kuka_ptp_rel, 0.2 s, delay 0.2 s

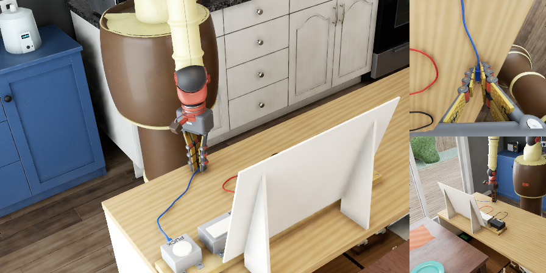R joints 34 29 49 95 1 7 -132, 394 -242 23, 0 0 -100, -99 -13 0, 11. Torso joints 435. Base. Camera 1255 -1073 881, -60 60 -54, 74 67 -8

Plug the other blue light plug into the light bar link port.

PTP_REL {A1 1.02, A2 -0.47, A3 -2.38, A4 -1.21, A5 -0.54, A6 4.01, A7 11.19}
GRIP(0.0)
